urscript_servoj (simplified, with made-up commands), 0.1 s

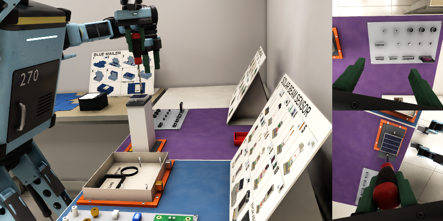R joints 154 -7 -117 79 -38 74 128, 418 95 348, -1 2 -100, -87 -50 0, 29. L joints 113 67 -84 120 95 -97 39, 408 324 243, 1 1 -100, 25 97 1, 76. Torso joints 461. Base. Camera 723 -927 428, -21 94 -28, 98 19 -9
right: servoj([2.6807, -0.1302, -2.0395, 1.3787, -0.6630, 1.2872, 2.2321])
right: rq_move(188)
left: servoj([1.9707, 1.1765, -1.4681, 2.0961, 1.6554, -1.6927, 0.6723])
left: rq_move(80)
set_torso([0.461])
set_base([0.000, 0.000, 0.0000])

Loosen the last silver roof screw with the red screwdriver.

right: servoj([2.6480, -0.1198, -2.0110, 1.3858, -0.7083, 1.2940, 2.2446])
right: rq_move(254)
left: servoj([1.9699, 1.1772, -1.4686, 2.0966, 1.6547, -1.6919, 0.6719])
